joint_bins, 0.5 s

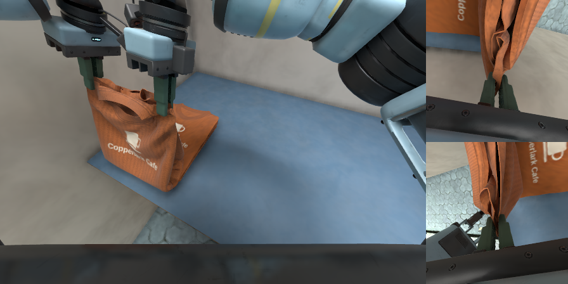R joints 137 1 -80 75 -60 94 15, 439 97 1070, -24 22 -95, 86 -40 -31, 7. L joints 154 32 -113 83 106 -112 -74, 536 292 1071, -12 41 -90, -87 39 29, 8. Torso joints 360. Base. Head 0 52. Camera 206 0 1254, 62 0 -78, 0 -100 0

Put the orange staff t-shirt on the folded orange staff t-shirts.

113 131 124 110 124 130 105 14 107 106 126 91 121 130 112 10 128 128 128 128 128 128
